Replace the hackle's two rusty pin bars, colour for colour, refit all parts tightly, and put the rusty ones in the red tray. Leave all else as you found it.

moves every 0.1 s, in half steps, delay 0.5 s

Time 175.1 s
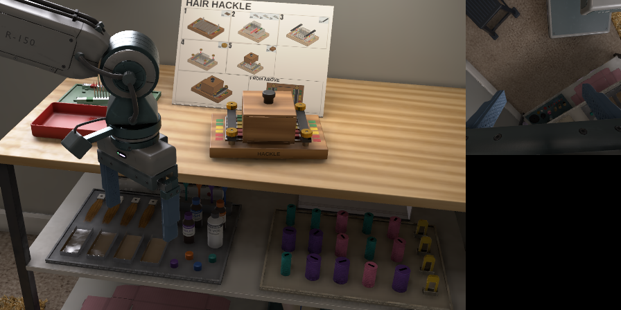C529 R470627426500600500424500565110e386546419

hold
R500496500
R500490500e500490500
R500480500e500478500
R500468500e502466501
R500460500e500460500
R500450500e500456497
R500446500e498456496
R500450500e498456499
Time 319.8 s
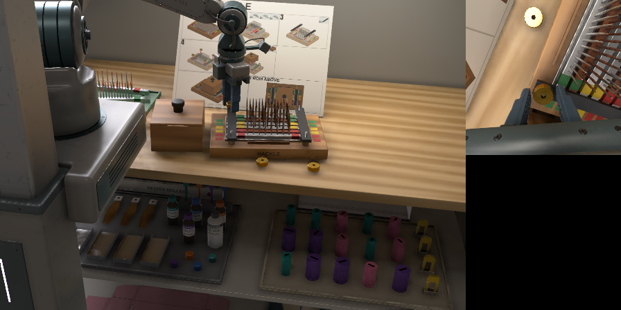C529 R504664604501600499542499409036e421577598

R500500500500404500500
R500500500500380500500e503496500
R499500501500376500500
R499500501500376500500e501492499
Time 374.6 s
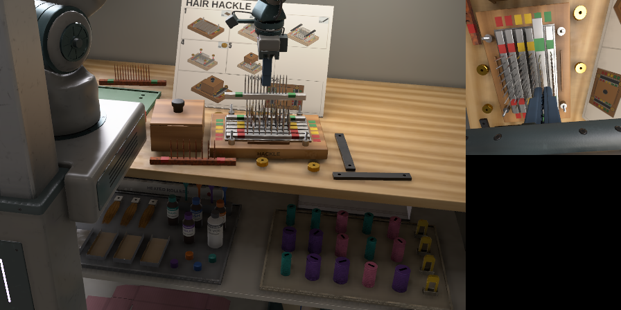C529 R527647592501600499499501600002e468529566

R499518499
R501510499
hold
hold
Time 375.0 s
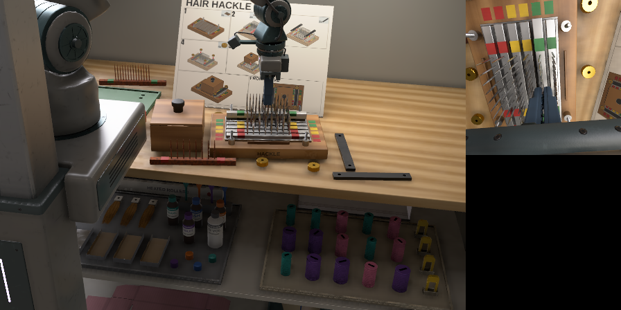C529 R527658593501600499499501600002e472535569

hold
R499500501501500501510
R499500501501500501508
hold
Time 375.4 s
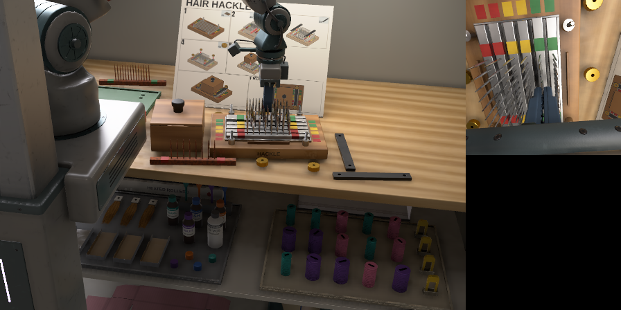C529 R527662592501600499499501600002e473537570

hold
R501496499
R500482500
R501462499
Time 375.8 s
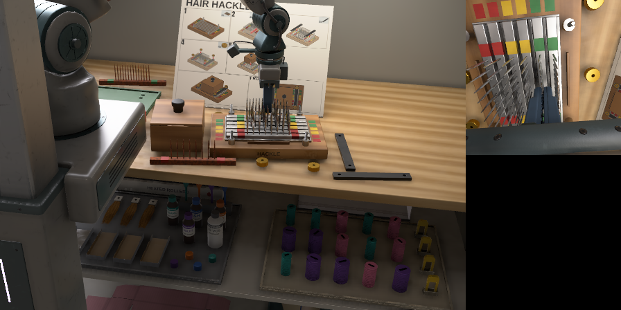C529 R527662592501600499499501600007e473537570

R504440496
R515432484
R541452459
R571482433499500501528
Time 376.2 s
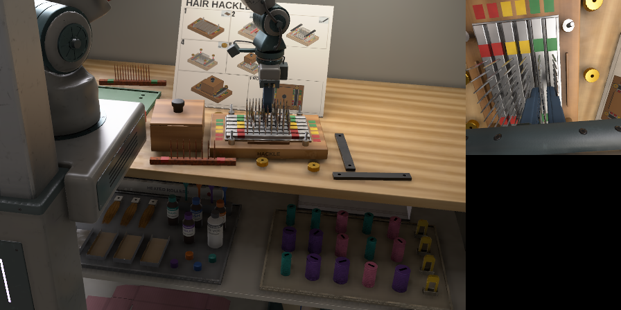C529 R527661593501600500499500600009e473536569

R592510416
R596522412500500500500
R595526411
R595526411
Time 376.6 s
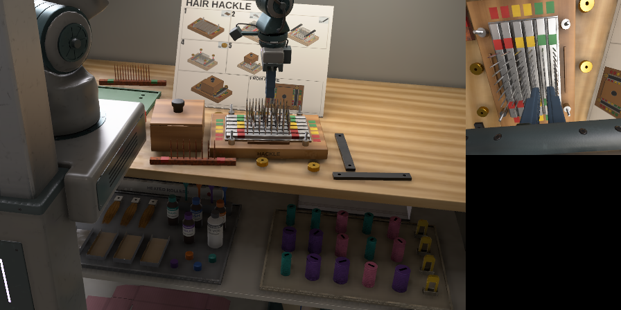C529 R529649591501600500499500600009e470530566

R595526411
R595526411
R595526411
R591526415501500499500
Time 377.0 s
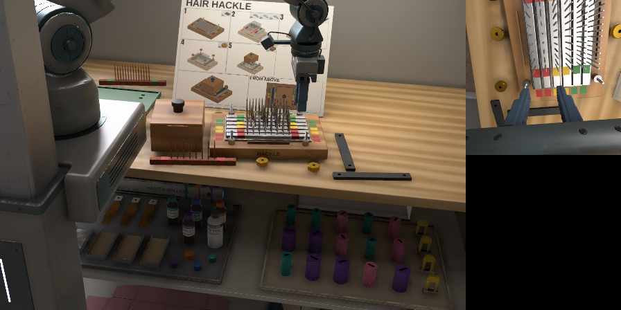C529 R550652571500600499499501600037e486535556

R569520433
R545512455
R522504479
hold
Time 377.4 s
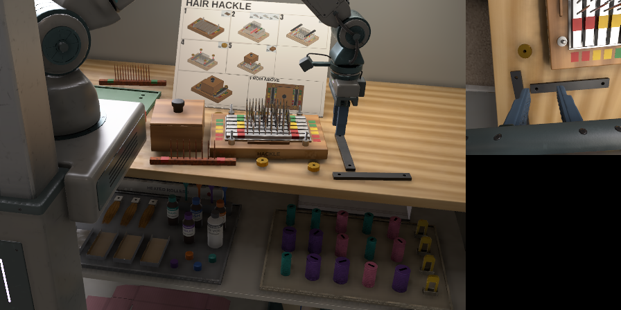C529 R570657552500600499499501600037e500546545

hold
hold
hold
R500514500
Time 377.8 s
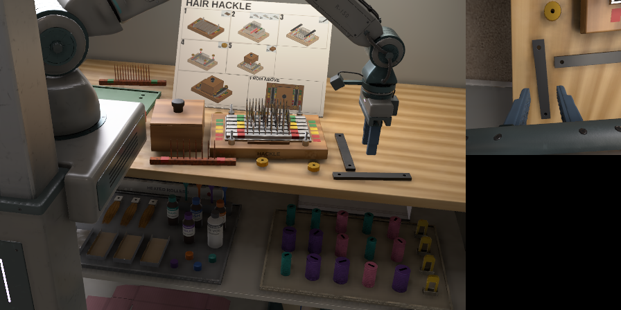C529 R581661541500600500499500600037e507553538

R500532500
R500552500
R500564500
R500562500
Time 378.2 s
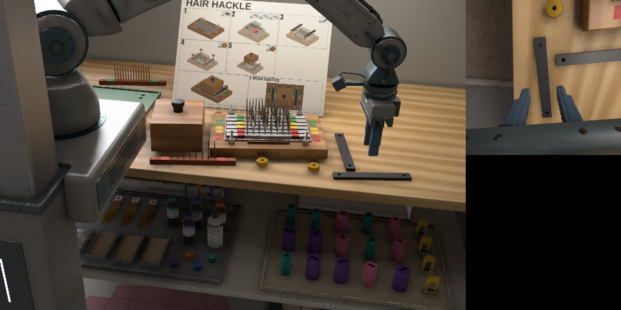C529 R581661542501600500499500600037e507553538

R500550500
R500532500
R500520500
R500508500
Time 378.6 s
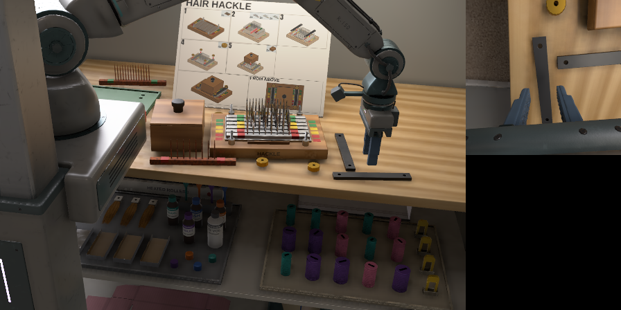C529 R581670541500600499499501600037e509560538

hold
hold
R500498500500500500463
R500500500
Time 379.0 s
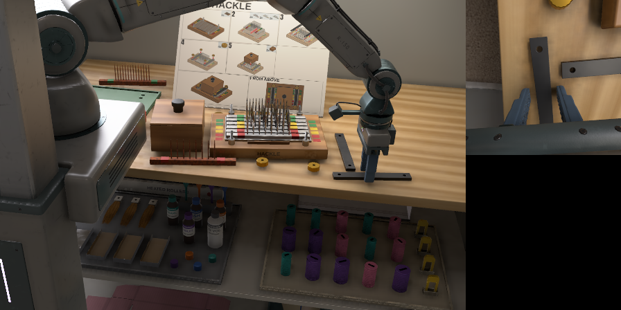C529 R581678542501600500499500600037e511566538

hold
hold
hold
hold
R500486500500496500500
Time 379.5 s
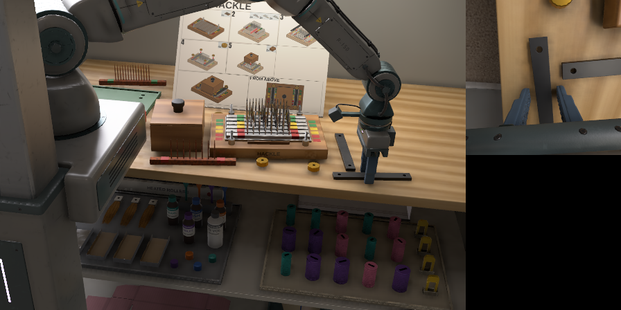C529 R581678542501600500499500600021e511566538

R497472503500486500500
R489460515500460500500
R477454530500436500500e482452510
R457452555500426500500
R439452577499424499500
R429456590499426499500
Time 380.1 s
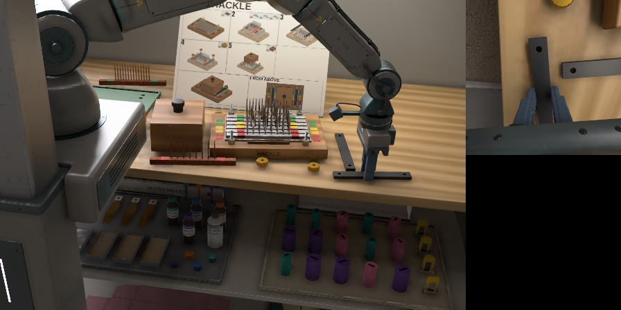C529 R581676542501600500495500600021e510564538

R428460592499428501500
R428464591499432501500
R429466590500434500500
R432474584500430500500
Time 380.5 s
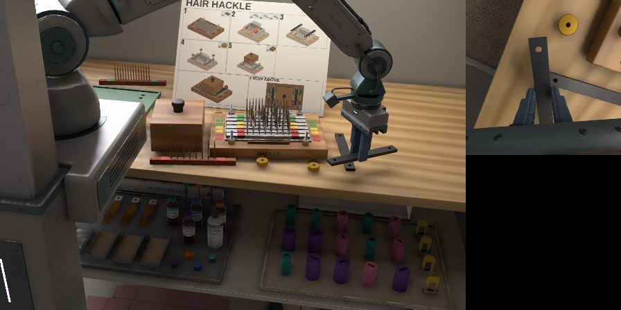C529 R573666552501600500447501585021e505552542

R442484574500426500500
R462500549500432500500
R481510523500448500500
R495510506501472501500
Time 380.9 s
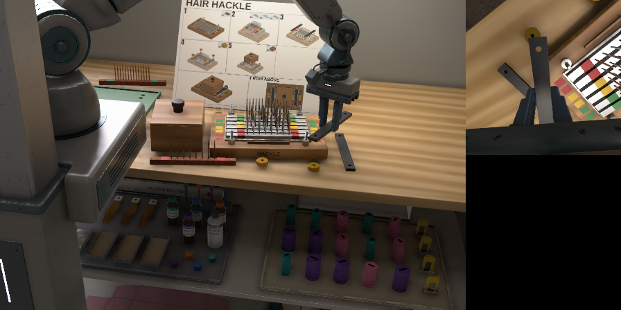C529 R559660569501600499416501554021e498543547

hold
R501500499500500500500
hold
hold
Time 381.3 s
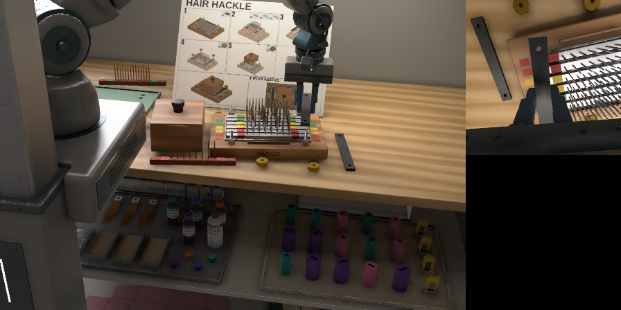C529 R549658582501600499400501507021e493538551

R500506497
R500516494
R500520494
R500520497
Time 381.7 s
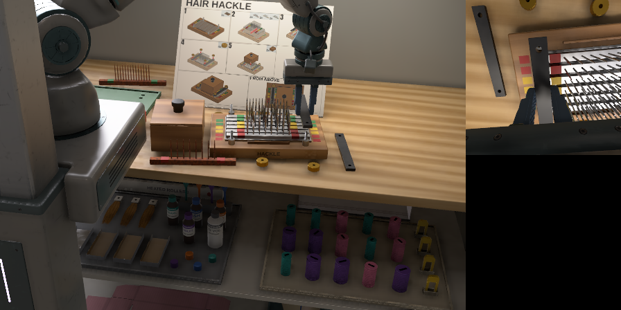C529 R549659582501600499400501499021e494539550

R500524500
R499528501
R500524500
R500518500
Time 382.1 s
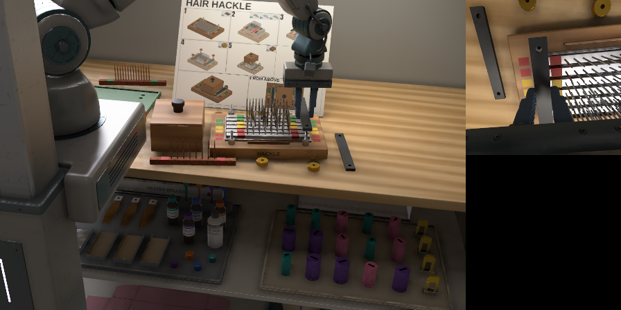C529 R549661582501600499400501499021e494541550

R500510500
hold
hold
R500502500500500500510
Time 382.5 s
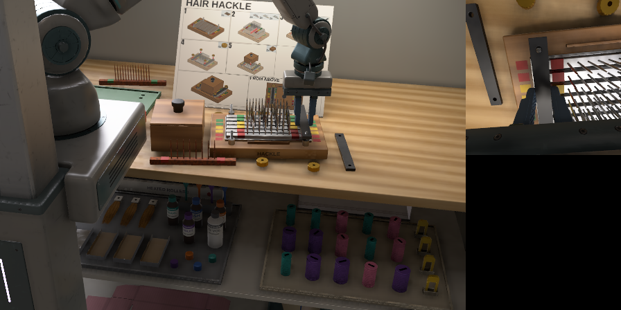C529 R549666582501600499400501499021e496543551

hold
hold
hold
R497490500
R499472501
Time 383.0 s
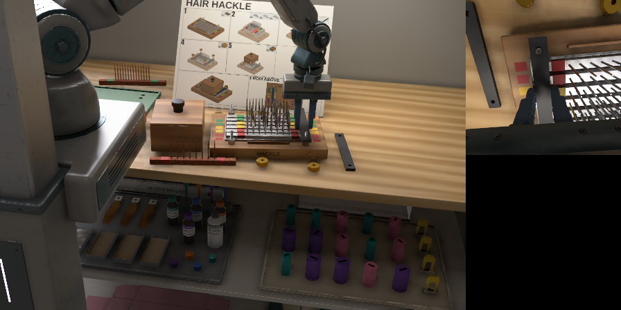C529 R549668581501600499400501499022e496545551

R521462489
R557464468
R588476450500500500507
R602490444
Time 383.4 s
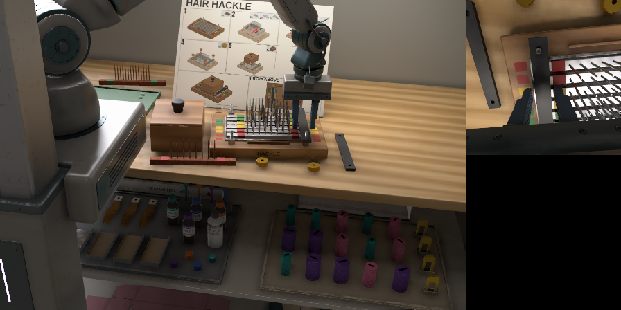C529 R549667581501600499400501499031e496545551

R589500452
R564504464
R536502479
R515500492
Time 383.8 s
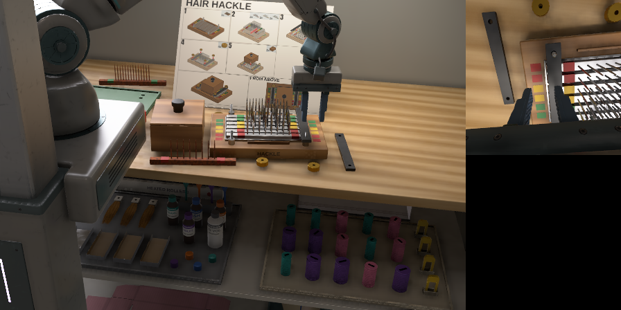C529 R559660576501600499400501499038e499544546

R503500500
hold
hold
R499514499
